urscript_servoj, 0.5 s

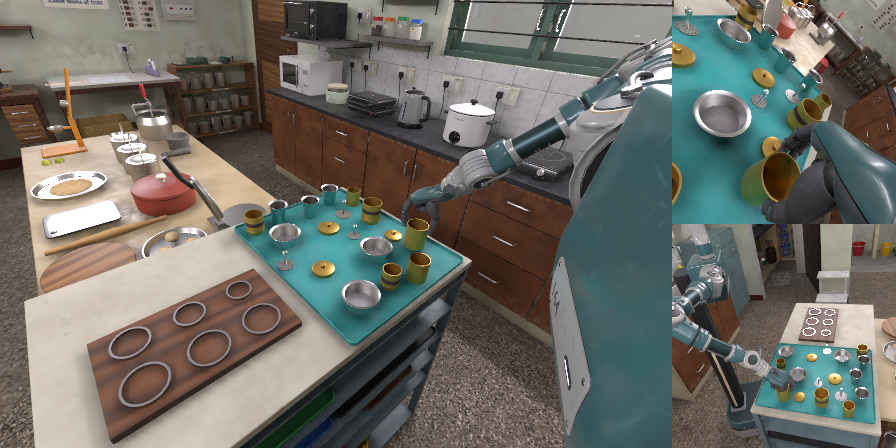R joints 62 112 -108 110 -141 12 -124, 291 -526 79, 0 1 -100, 96 -26 0, 53, tips 15 12 125, 24 80 125, 6 79 125, -10 40 60, -21 40 54. Torso joints 839. Base. Camera 207 234 559, 33 -76 -56, -90 -43 5
servoj([1.0780, 1.9498, -1.8872, 1.9266, -2.4568, 0.2126, -2.1654])
rq_move(114)
set_thumb([0.015, 0.012, 0.125])
set_index([0.024, 0.080, 0.125])
set_middle([0.006, 0.079, 0.125])
set_ring([-0.010, 0.040, 0.060])
set_little([-0.021, 0.040, 0.054])
set_torso([0.839])
set_base([0.000, 0.000, 0.0000])

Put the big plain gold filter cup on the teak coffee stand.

servoj([0.9958, 1.9664, -1.6032, 2.1521, -2.3777, 0.5124, -2.0848])
rq_move(154)
set_thumb([0.015, 0.031, 0.122])
set_index([0.023, 0.071, 0.124])
set_middle([0.006, 0.070, 0.123])
set_ring([-0.011, 0.042, 0.057])
set_little([-0.021, 0.041, 0.051])
